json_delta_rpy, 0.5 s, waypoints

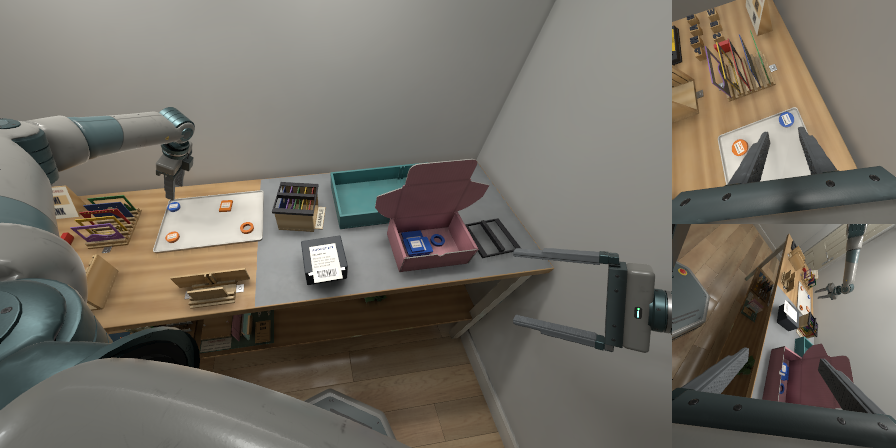R 474 -225 240, 17 84 -52, 60 33 73, 128. L 536 752 108, -14 41 -90, 96 29 -1, 53. Base. Head 21 51. Camera 125 28 735, 58 22 -78, 36 -93 0

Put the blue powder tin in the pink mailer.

{"right": {"position": {"x": 0.0, "y": 0.2, "z": 0.0}}, "left": {"position": {"x": -4.9, "y": 36.4, "z": -24.5}, "rotation": {"roll": 0.3, "pitch": -0.4, "yaw": 4.5}}, "head": {"pan": -0.1, "tilt": 0.0}}
